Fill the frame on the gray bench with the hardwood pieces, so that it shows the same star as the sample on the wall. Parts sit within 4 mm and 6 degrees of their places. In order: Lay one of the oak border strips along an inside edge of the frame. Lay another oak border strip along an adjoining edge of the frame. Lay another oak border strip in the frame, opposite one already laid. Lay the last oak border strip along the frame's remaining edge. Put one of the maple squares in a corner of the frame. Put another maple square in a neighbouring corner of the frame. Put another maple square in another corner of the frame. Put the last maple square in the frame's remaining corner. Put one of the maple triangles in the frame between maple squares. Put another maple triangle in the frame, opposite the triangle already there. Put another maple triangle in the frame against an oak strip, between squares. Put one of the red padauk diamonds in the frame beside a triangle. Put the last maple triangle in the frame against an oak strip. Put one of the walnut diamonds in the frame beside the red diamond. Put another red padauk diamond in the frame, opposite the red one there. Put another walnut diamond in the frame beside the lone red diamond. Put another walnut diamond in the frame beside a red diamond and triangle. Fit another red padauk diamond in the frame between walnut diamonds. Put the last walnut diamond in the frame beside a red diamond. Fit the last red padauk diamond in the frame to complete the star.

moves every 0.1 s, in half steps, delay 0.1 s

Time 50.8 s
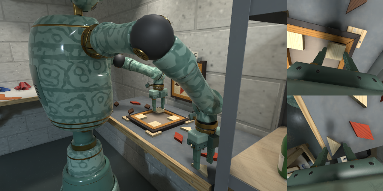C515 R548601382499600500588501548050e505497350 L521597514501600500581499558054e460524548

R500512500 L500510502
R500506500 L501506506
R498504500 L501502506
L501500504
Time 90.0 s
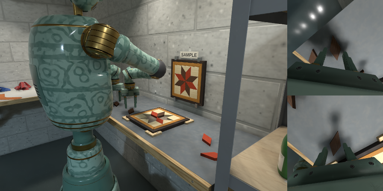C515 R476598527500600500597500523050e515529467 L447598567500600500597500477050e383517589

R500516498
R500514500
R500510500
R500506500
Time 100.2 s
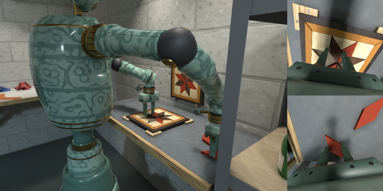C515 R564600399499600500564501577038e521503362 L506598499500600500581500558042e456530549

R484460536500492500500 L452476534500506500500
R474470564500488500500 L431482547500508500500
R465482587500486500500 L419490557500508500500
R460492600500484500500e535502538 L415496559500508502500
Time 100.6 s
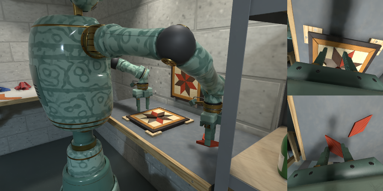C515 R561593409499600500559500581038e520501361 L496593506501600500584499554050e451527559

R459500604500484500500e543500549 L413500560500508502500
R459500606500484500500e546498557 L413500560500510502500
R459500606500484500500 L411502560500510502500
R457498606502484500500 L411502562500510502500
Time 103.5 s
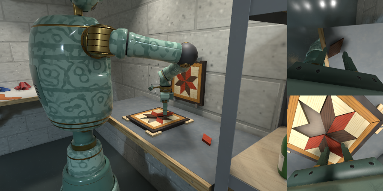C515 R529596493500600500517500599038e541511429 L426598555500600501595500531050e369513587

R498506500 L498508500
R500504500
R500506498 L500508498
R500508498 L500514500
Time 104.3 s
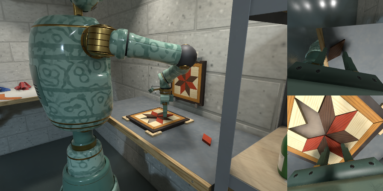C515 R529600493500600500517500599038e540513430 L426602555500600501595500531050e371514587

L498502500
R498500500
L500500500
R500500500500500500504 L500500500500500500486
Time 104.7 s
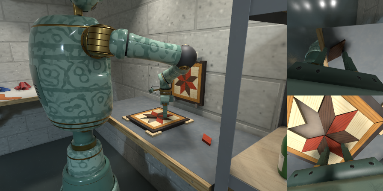C515 R528600493500600500517500599038e540513430 L426603555500600500595500531050e371515587

hold
hold
hold
R498498498 L500496498
R500492498 L500488498
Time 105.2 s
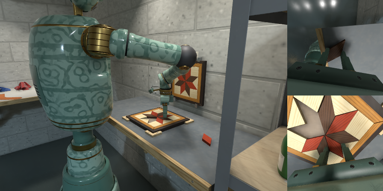C515 R529600494500600500517500599042e540513430 L426603555500600500595500531038e371515587

R502486498 L500478500
R505478491500506500500 L504464498
R512474480500512500508 L511456491500504500500
R523476463500520500500 L531460472500506500500
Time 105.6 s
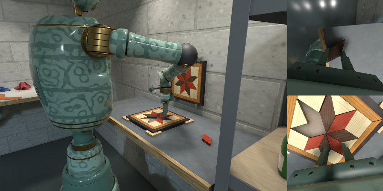C515 R529597492500600500519500598044e541511429 L426597554500600500595500531038e370513587

R534482447500526500500 L551470455500510500500
R540492436500530500500 L571482441500512500500
R542498434500532500500 L582492431500512500500
R542500432500532500500 L585498427500514500500
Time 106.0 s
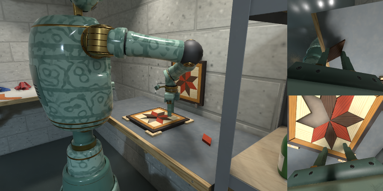C515 R536594481500600500538500593050e542509418 L438592544500600500597500524038e382516589

R542498432500530500500 L585500425500514500500
R542498432500530500500 L583500427500514500500
R542500434498530500500 L583498427500512500500
R542500434498530500500 L583498427500512498500
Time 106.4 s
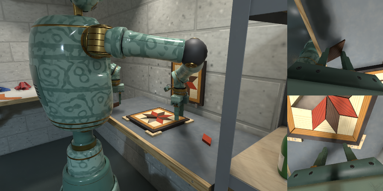C515 R545594467500600500557500582050e541508404 L456592529500600501599500514038e410524586

R542500434500530500500 L585498427500514498500
R542500432500530500500 L585498427500514498500
R542500432500530500500 L583498425498512498500
R542498434500530500500 L583498427498512498500
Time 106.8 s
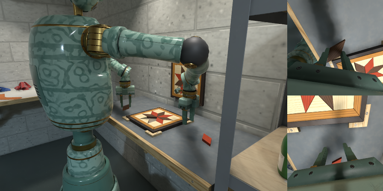C515 R554594454499600500574501568050e538507392 L473592514500600501600500505038e433527576

R542500434500530500500 L584498429500514498500
R542504434500530500500 L583500427500514500500
R540508434500530500500 L585500427500512498500
R535514441498530500500 L585502427498512498500
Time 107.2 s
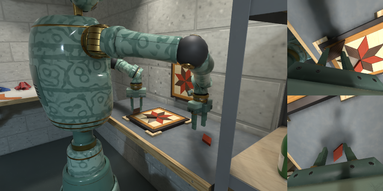C515 R562595440499600500587501550050e535506383 L491592498499600501600501496038e450527560

R530516452498526498500 L582506429498512498500
R519514471500518498500 L573512438500512498500
R508510487500510500500 L560514450500512498500
R501506496 L538512469
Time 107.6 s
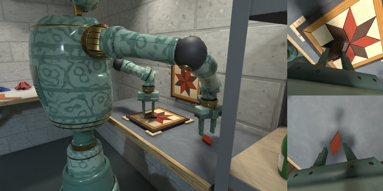C515 R568598431500600500594500535050e533507379 L507594484499600501599501487038e461528541

L519510488
L506506499499502496500
hold
hold
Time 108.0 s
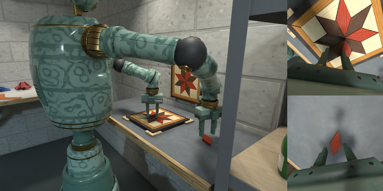C515 R568599431499600500594501535050e533507379 L511595481500600500599500484038e463529534

hold
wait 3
R500504500 L498504500
R500508500 L500508500
R500508500 L500508500500498500500
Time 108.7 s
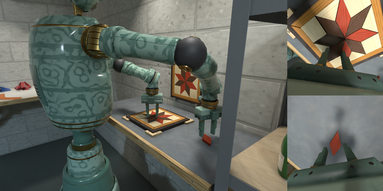C515 R568599431499600500594501535050e533508380 L510596481500600500599500484038e462530534

L500506500
R500506500 L498506500
R500512500500500498500 L498508500
R500514500 L500510500
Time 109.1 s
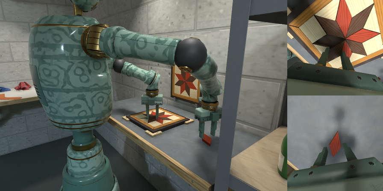C515 R568600431499600500594501535050e533508380 L510597481500600500599500485038e462531533

R500512500 L500510498
R498508500 L500506498500502500500
R498504500 L500502498
L500500498
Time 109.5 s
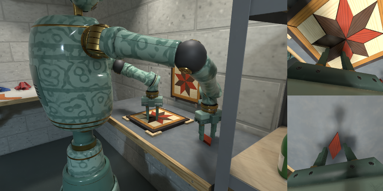C515 R568603431500600499594500535050e533509381 L511599481500600500599500484038e462532533

R500500500500500500486 L498500498500500500504
hold
hold
hold
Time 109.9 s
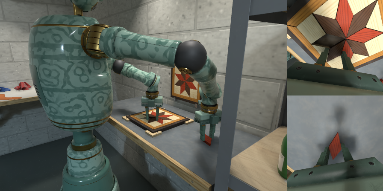C515 R568603431500600499594500535038e533510381 L510600481500600500599500484042e462532532

R498496500 L500498500
R498488500 L500492500
R498476500e499484494 L498484502
R496464502500504500500 L491472511
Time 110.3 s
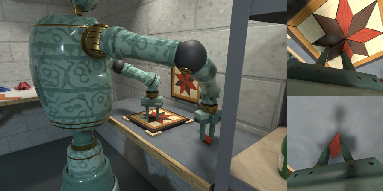C515 R568603431500600499594500535038e533509381 L511599481500600500599500484042e462532532

R487456510500510500500 L483464522500500500540
R466460531500524500500 L469460542500500500540
R444468550500538500500 L456462562500500500540
R422482566500546500500 L447468575500500500528
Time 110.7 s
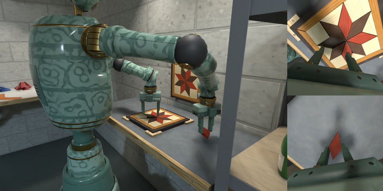C515 R565595434500600500596500527038e533506379 L507592485501600500599499484082e461528540

R409494578500548500500 L441474578
R406500583500550502500 L441476578e450488583
R405500581500552502500 L442476580
R406498583500552500500 L442476580
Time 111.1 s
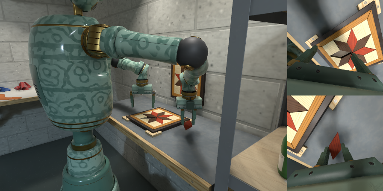C515 R548593449500600499600500493038e535508385 L496586501502600500599498484110e452524559

R404500583500552500500e519526572 L441476578
R404500583502552500500e516528581 L441478578
R403500581502552502500 L442478580
R405502581500550502500 L441478578
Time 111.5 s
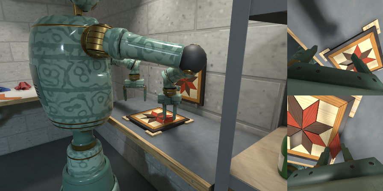C515 R528593466500600499590499457038e539513399 L484581517502600500599498484110e439521574

R407506580500550500500 L443476576
R418510571500550500500 L450478569
R431514557500544500500 L457480558
R456514536502530500500 L472488534
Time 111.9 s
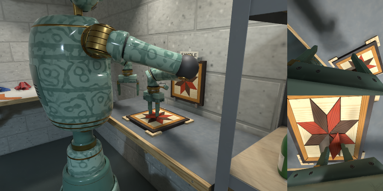C515 R510594483500600499569499428038e539522419 L473577533501600500599499484110e423516585

R480510517502516500500 L488492516
R495504505
hold
L498500500
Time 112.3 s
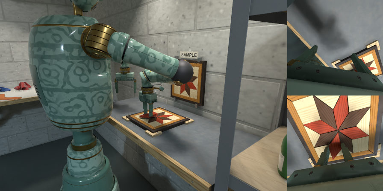C515 R504596488500600499558499418038e536527425 L470575537501600500599499484110e417514587

hold
hold
L500500500
hold
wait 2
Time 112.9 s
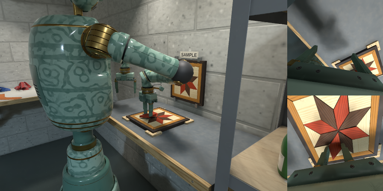C515 R504596488500600499558500418038e536527425 L470575538501600500599499484110e417514587

R500504498
R500508498
R500508500
R500506500
R500506500
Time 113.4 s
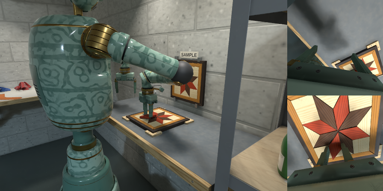C515 R504597488500600499558500418038e536527425 L470575538501600500599499484110e417514587

R500508500
R500510500
R500510498
hold
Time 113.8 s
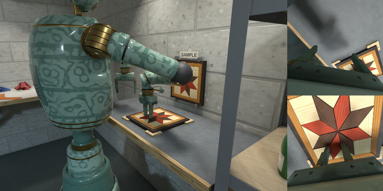C515 R504599488500600499558500418038e536528425 L470575538501600500599499484110e417514587

R500502500
hold
R498500500500500500504
hold
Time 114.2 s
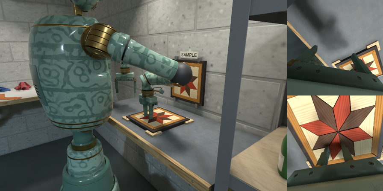C515 R504600488500600499558500419038e536529425 L470575538501600500599499484110e417514587

hold
R500492498
R502482498
R507468491
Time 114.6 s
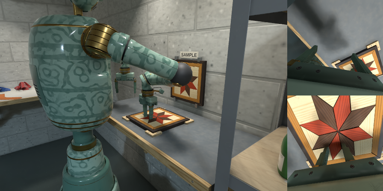C515 R504600488500600499558500419042e536529425 L470575538501600500599499484110e417514587

R516454480500500500540
R530444464500500500540
R544442448500500500540
R552446437498500500535
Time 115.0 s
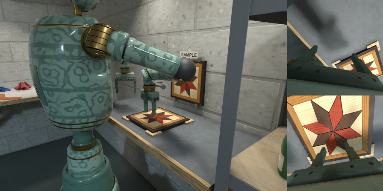C515 R507591484500600500558500418075e538523420 L470575538501600500599499484110e417514587

R556452432
R556454432
R556454432
R558454432
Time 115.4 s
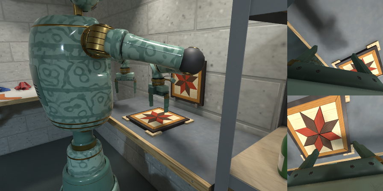C515 R519581470500600499558500418110e540514402 L470575538501600500599499484110e417514587

R558454432
R556454432
R554456433
R549458439
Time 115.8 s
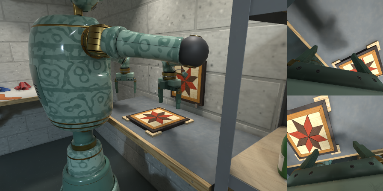C515 R531571456500600499558500419110e536506385 L470575538501600500599499484110e417514587

R540462451
R526474470500500500500
R512486486
R503494496
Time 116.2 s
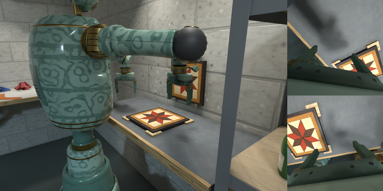C515 R539564446499600500558500419110e531501375 L470575538501600500599499484110e417514587

hold
hold
hold
R500500500
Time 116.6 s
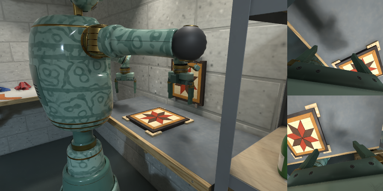C515 R539563446499600500558500419110e530501374 L470575538501600500599499484110e417514587

hold
hold
hold
hold
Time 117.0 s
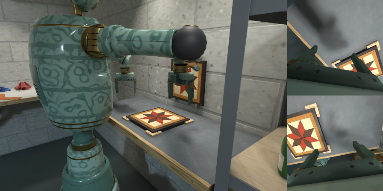C515 R539563446500600499558500419110e531501374 L470575538501600500599499484110e417514587

hold
hold
hold
hold
